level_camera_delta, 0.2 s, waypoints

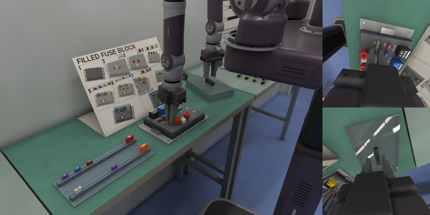R 236 463 1142, 0 100 -1, 89 0 45, 32. L 40 498 806, 0 100 0, -73 0 69, 12. Base. Camera 554, 0 49 87, 100 -1 0

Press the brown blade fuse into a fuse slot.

R500500500 L491482495 B500500500
